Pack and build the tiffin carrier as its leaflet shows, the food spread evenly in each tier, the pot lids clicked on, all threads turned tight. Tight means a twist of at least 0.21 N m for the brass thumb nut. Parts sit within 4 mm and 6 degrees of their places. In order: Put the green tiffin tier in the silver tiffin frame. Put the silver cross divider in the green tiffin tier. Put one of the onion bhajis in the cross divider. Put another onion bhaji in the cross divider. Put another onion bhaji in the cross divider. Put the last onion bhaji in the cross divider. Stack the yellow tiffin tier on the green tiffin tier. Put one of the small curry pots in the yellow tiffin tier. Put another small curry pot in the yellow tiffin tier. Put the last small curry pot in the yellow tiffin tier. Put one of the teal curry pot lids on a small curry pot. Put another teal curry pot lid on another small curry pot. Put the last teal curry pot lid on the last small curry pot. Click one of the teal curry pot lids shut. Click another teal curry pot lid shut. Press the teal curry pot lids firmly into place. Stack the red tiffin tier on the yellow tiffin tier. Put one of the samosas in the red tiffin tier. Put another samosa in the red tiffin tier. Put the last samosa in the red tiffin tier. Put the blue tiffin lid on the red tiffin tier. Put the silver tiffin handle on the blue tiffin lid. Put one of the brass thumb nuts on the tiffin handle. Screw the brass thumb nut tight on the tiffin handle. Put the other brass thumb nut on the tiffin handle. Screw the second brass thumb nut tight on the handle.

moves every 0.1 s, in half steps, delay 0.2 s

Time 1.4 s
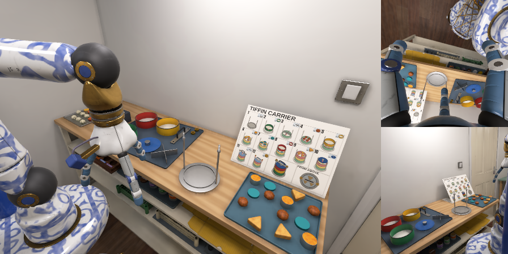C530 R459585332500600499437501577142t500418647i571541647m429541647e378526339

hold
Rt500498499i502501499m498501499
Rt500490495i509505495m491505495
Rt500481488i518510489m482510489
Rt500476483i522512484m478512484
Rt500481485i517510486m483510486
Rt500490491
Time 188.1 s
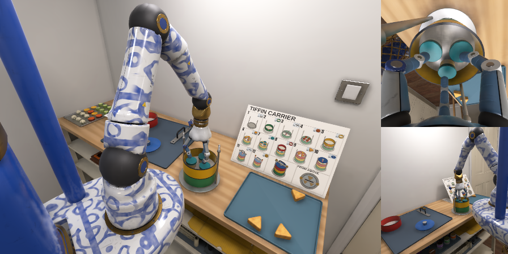C530 R509636415495599491600504494063t500460646i535520647m466520647e475511383

R499524498
hold
R496518495
R496516495495500504500i503502503m499500499
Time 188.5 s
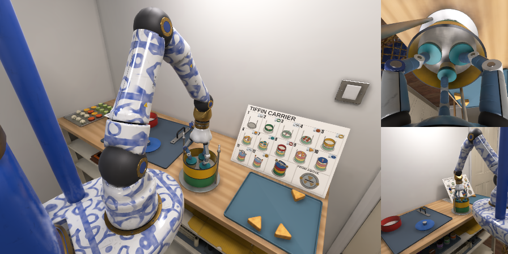C530 R509638415496600492600504494062t500460646i533519644m466520647e475511384

Ri504502504
hold
R496514495i504503505
R496504495i505503505
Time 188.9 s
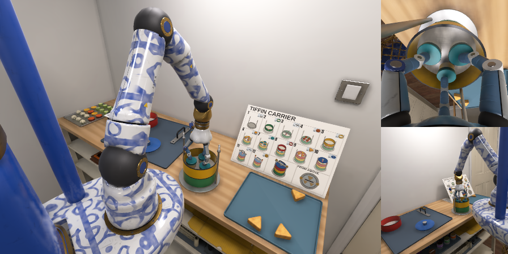C530 R509638415496600493600504495062t500460646i533519644m465520646e475511384

R497492497i505504505
R498486499
R500482500499500502500i504503502
R504486499509500502500i499499499
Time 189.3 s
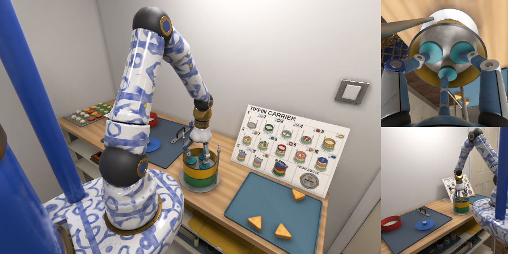C530 R508636415495599491600505494065t500460646i537522649m465520646e475511383

R506496498519502501500i498498497
R506504500525502499500i497498497
R507510502525500499500
R504514501
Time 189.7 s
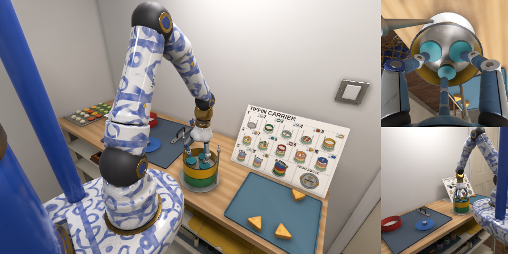C530 R509634415494600500600506494064t500460646i536521648m465520646e476509379

R504520499506500498500
R500522500
R498522501
R499520502m499502503
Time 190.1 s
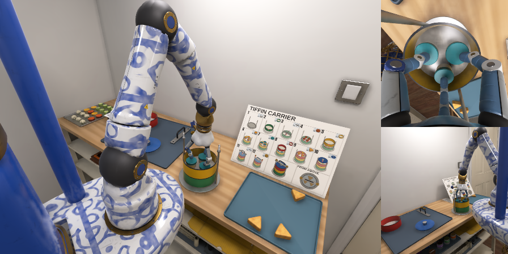C530 R510637415496600509600504495062t500460646i534520646m466519644e479508377

hold
R497516505503500503500m497503506
Rm496504506
Rm495504507
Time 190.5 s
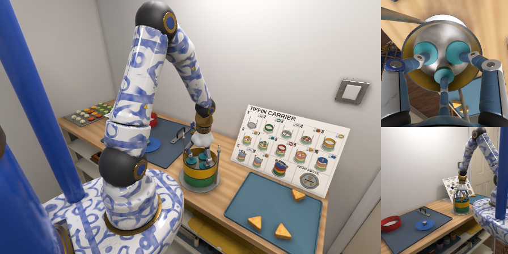C530 R511638415497600508600504495061t500460646i534520646m468518643e479509378

R497522505m495505507
R497526505m494506507
Rm493507507
Rm492508507
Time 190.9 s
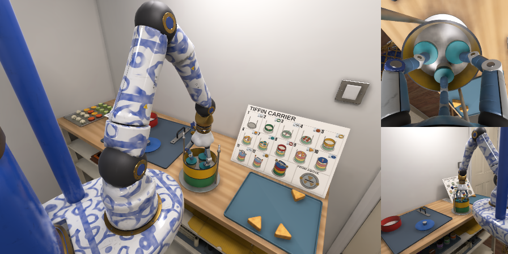C530 R511638414497600507600503494060t500460646i534520646m469517644e478509378

Rm491508507
Rm490509507
R495524505m489510507
R495510505
R495494505
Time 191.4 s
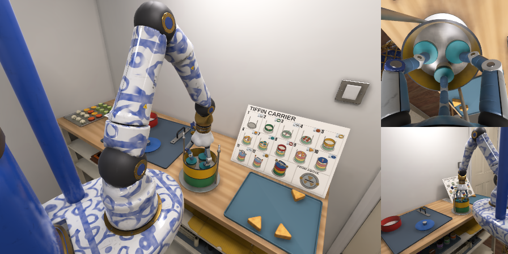C530 R511637415498600506600503494060t500460646i534520646m469517645e478509378

R497488505m488510505
R500484500m490509502
R499474498
R500466500m504496497
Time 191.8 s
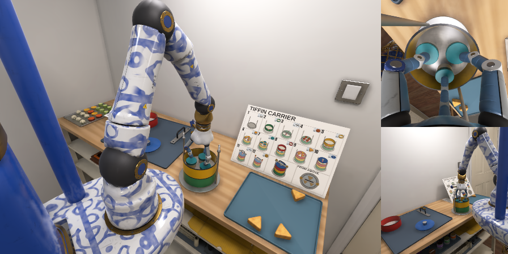C530 R510635416496600508600504495068t500460646i534520646m460525651e477507375

R498476501m507493496
Rm507493496
hold
hold
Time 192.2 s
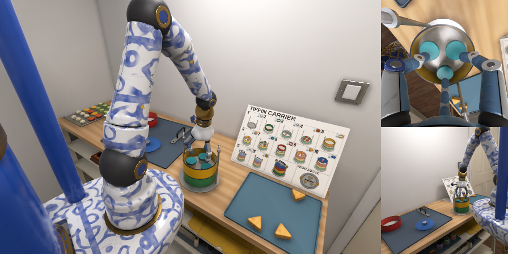C530 R510630415496599509600505495066t500460646i534520646m463522648e475505372

R496512499486500502500
R494526500471500502500
R494534502471500500500
R496532499481498499500
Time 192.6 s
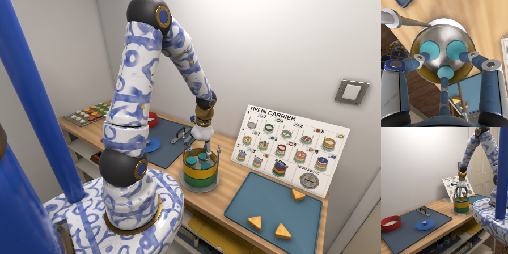C530 R510631415495600506600506495064t500460646i534520646m465520647e476506374

R497520497492500500500
hold
hold
R502500501
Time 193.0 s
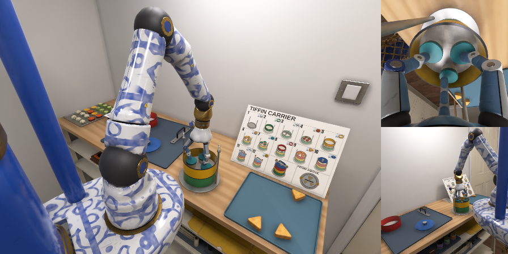C530 R509637415494599491600505494063t500460646i534520646m465520647e476511383

R505500503
R505500505i501500501
R505500503
hold
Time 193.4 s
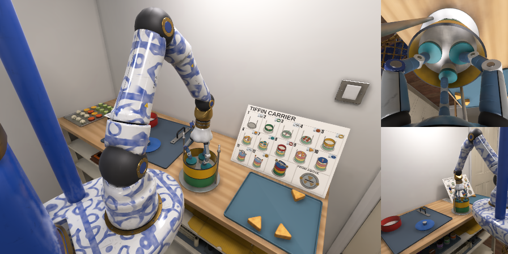C530 R509637415494599491600505494063t500460646i534520646m465520647e476511384

R502500499
Ri502502501
hold
R500500500
R500496500
R500490500
R500476500i500501500
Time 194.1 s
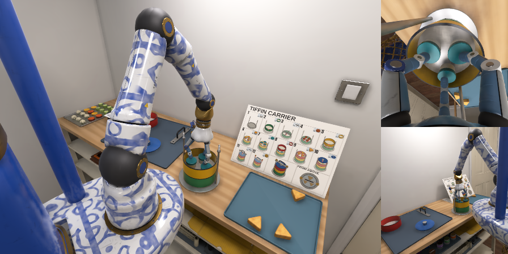C530 R510637415494599491600505494063t500460646i534519647m465520647e476511384

R500466500i499500499
R500474500
hold
hold
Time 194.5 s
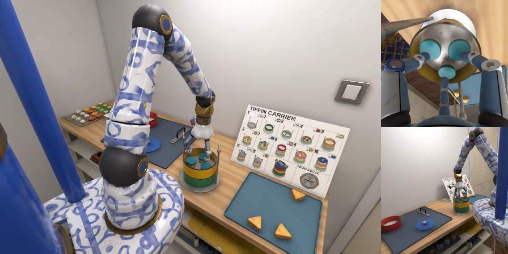C530 R510631415494599491600505494064t500460646i535521647m465520647e475509380

hold
R495512497
R493524496498498501500
R495528497
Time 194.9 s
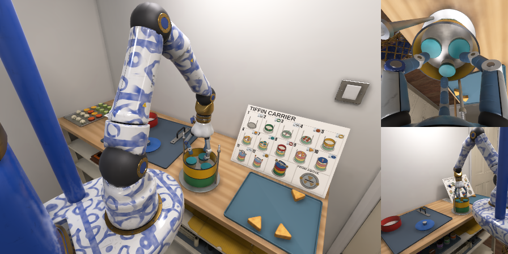C530 R510631415494599491600505494064t500460646i534520646m465520647e475509380

R498526499
R498516499
hold
R499502498
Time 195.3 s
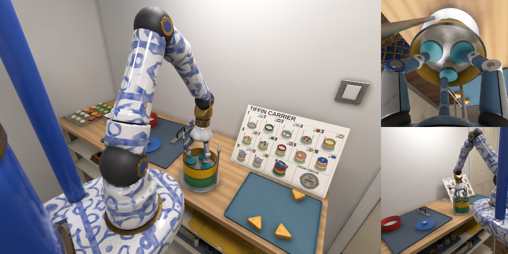C530 R509637415494599490600506495063t500460646i534520646m465520647e476511384

Ri501499501
hold
R502500501
R507500504
R510500505
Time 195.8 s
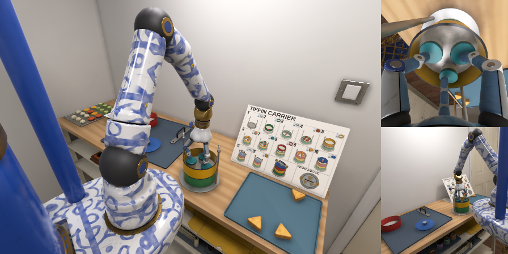C530 R509637415494599491600505495063t500460646i534520646m465520647e476511383

R509500504
R505500503
Ri502502501
hold
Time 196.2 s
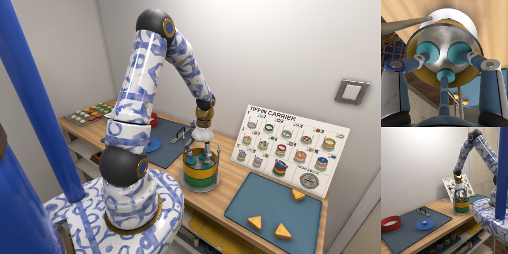C530 R510637416494599490600506495063t500460646i534518647m465520647e477512384

hold
R504502501i503502500
R507502502
Ri503503500
hold
R500500500i502503501
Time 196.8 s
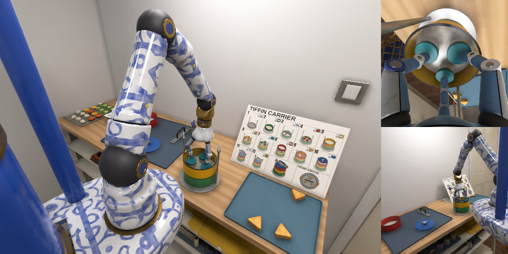C530 R511637416494599490600505495063t500460646i534519646m465520647e477512384

Ri502503501
Ri502503501
R500482500
R500454500
R500424500i500499500
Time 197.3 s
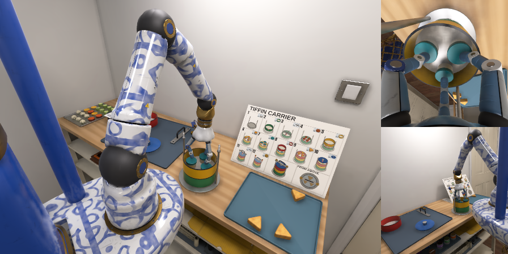C530 R511636416494599490600505495064t500460646i535521647m465520647e477512384

R500402500501496502500i499498499
R501400496499480502500
R504412491498456501500
R505436488498440501500i499500500
